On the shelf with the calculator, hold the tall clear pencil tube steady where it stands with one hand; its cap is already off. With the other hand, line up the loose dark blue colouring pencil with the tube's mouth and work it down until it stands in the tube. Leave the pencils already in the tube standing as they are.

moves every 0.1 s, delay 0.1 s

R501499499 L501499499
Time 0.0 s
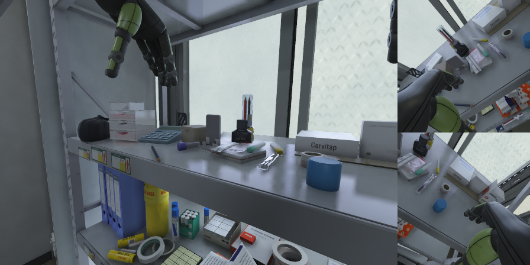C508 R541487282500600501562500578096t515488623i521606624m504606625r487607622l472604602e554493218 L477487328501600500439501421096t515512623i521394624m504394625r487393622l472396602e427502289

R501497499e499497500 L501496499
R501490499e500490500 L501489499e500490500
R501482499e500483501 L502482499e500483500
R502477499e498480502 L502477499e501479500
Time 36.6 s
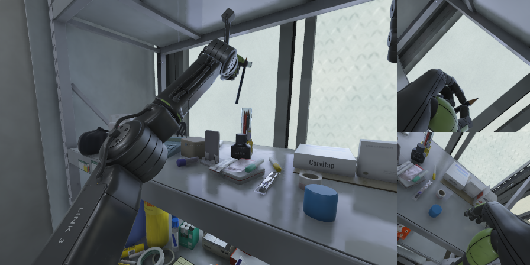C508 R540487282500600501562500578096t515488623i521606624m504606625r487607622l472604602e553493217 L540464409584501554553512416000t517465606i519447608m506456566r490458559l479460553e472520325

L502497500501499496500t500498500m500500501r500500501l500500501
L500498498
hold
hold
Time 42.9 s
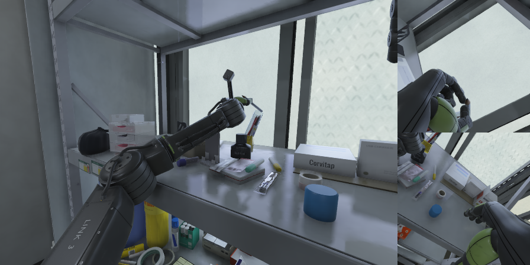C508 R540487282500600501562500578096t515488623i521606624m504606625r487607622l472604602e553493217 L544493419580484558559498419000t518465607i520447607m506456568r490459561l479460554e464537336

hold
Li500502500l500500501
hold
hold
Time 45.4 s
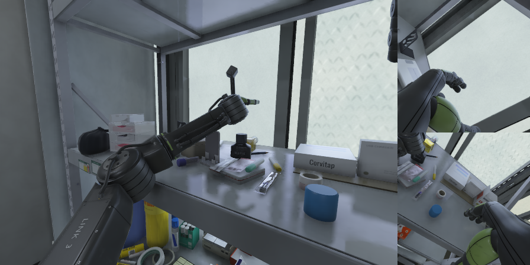C508 R540487282500600500562500578096t515488623i521606624m504606625r487607622l472604602e553493217 L543496416577495563563496423071t515496624i523409625m506410625r490460566l478461559e464535336

L497506486490493509500t500496500i500503500m500501500
L497506486490493509500t500492500i500503501m500502500r500500497l501500498
L496506486491493509500t500499500i500502500r499500500l501500500
L497506486491494509500i500501500m500502500l500500501
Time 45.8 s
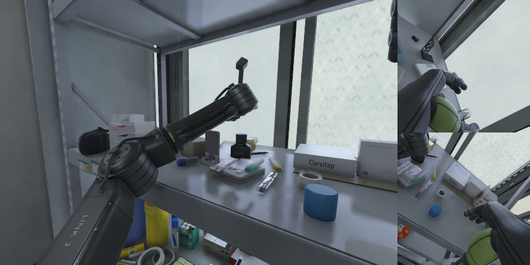C508 R540487282500600501562500578096t515488623i521606624m504606625r487607622l472604602e553493217 L541500411569515571572495431063t515490625i524413626m506412625r490460565l479461558e466531333

L496506487490493509500
L497506487490493509500e513488491
L497506487491493509500
L497505486491493509500
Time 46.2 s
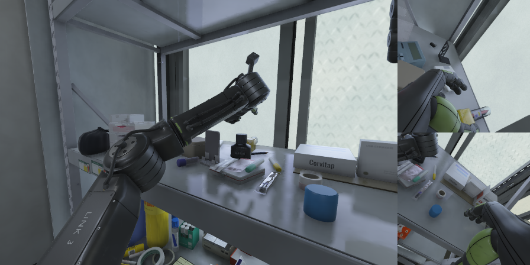C508 R540487282500600501562500578096t515488623i521606624m504606625r487607622l472604602e553493217 L539504406558534574579495439064t515492624i524414625m506414625r490460566l478461559e470527330

L497507486491493509500
L497507487491494508500
L496508489491494508500
L497511491493495507500
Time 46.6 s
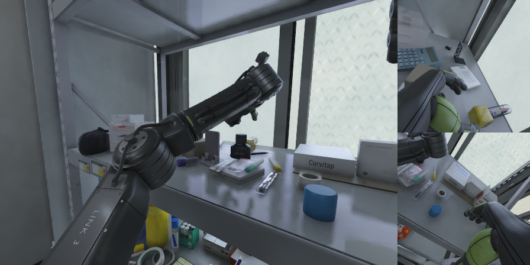C508 R540487282500600501562500578096t515488623i521606624m504606625r487607622l472604602e553493217 L536509401546551573585498448064t515492624i524414625m506414625r490460566l478461559e476524327

L499515492495496505500
L499518494497497503500
L499518497
L499518498
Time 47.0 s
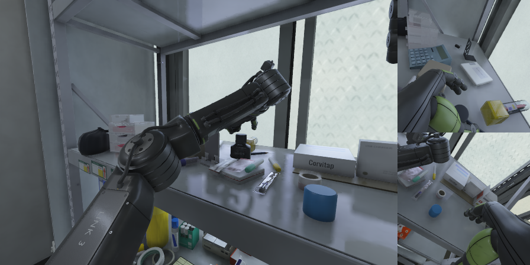C508 R540487282500600501562500578096t515488623i521606624m504606625r487607622l472604602e553493217 L535516399538559571588500453064t515492624i524414625m506414625r490460566l478461559e478525327

L500518498e493506505
L500516498499500500500
L500513497
L500507497
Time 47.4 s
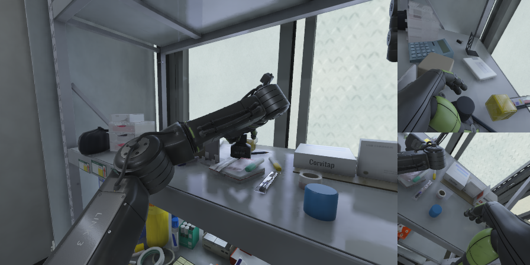C508 R540487282500600500562500578096t515488623i521606624m504606625r487607622l472604602e553493217 L535524399538559571588500453064t515492624i524414625m506414625r490460566l478461559e475527330

hold
hold
L500499497t500496500i500505500m500505500
L500499497501500499500
L499498497t500496500i500505500m500505500
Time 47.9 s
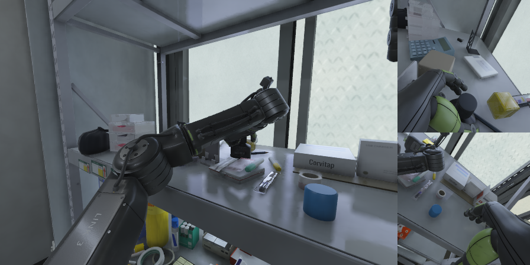C508 R540487282500600501562500578096t515488623i521606624m504606625r487607622l472604602e552493217 L535526398538559571588500453059t515491625i524417625m506416625r490460566l478461559e474528331

L499498497t500496500i500505500m500505500
Lt500496500i500505500m500505500
Lt500496500i500505500m500505500
Lt500496500i500505500m500505500
